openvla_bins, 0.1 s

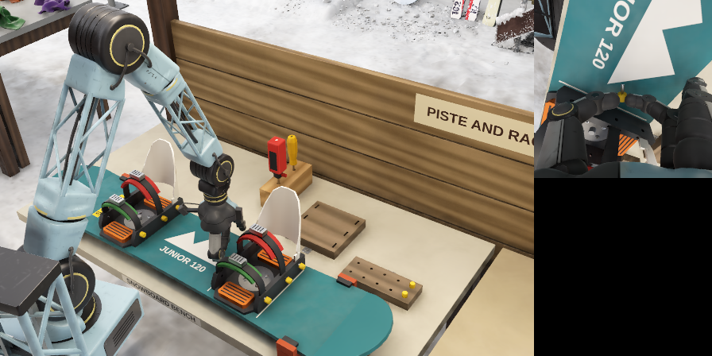R -120 198 1735, 5 82 57, 19 -57 80, 7, tips 0 -17 158, 30 109 169, 0 13 161, -30 109 169. Base. Camera 1239, -6 -81 -58

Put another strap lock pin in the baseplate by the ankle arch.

125 124 132 127 119 122 0 128 128 128 128 128 128 128 128 128 128 128 128 128 128 128
